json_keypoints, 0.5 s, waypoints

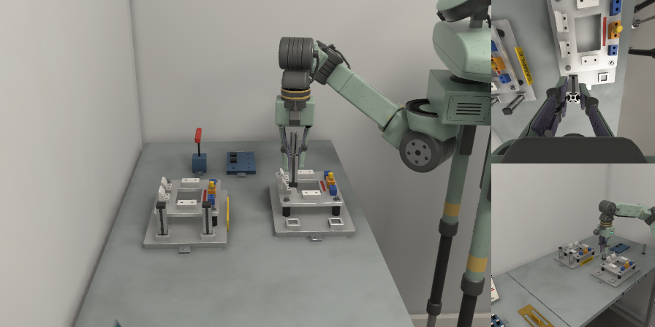R 559 185 164, 0 0 -100, -100 -2 0, 19. Base. Camera 527 1350 669, 11 -91 -40, -99 -12 -1
{"arm": {"points": [559.3, 185.1, 283.6, 578.4, 185.5, 163.5, 539.6, 184.8, 163.6]}, "base": [0.0, 0.0, 0.000]}

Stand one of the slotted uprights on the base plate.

{"arm": {"points": [556.3, 222.8, 218.6, 566.9, 224.7, 98.7, 547.1, 222.1, 98.6]}, "base": [0.0, 0.2, 0.000]}
